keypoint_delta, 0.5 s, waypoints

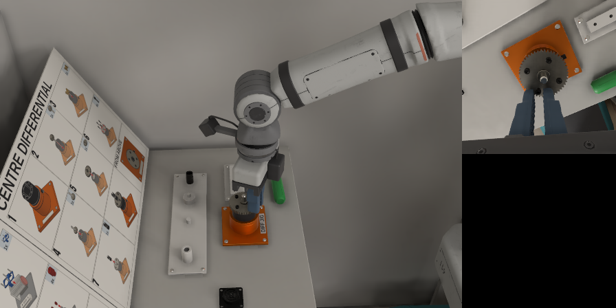R 31 714 695, 0 100 0, 35 1 94, 10. Base. Camera 794, -1 65 76, 100 2 0

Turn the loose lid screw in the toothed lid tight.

R500501502512500510488500494 B500500500
